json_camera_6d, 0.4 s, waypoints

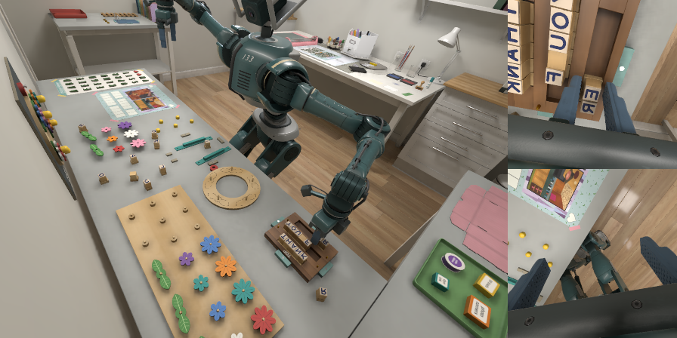R -381 -575 1044, -13 73 67, 9 -66 74, 110. L 186 194 665, -13 74 66, 76 -35 55, 28. Base. Camera 598, 13 -74 -66
{"right": {"position": [-0.381, -0.575, 1.044], "rotation": [-0.988, -0.154, -0.017, 0.090, -0.661, 0.745], "gripper": 0.110}, "left": {"position": [0.186, 0.194, 0.665], "rotation": [-0.636, -0.574, 0.516, 0.760, -0.350, 0.548], "gripper": 0.028}, "base": [0.000, 0.000, 0.000]}

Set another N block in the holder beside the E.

{"right": {"position": [-0.381, -0.575, 1.044], "rotation": [-0.988, -0.154, -0.017, 0.090, -0.661, 0.745], "gripper": 0.110}, "left": {"position": [0.189, 0.178, 0.651], "rotation": [-0.636, -0.574, 0.516, 0.760, -0.349, 0.548], "gripper": 0.034}, "base": [0.000, 0.000, 0.000]}
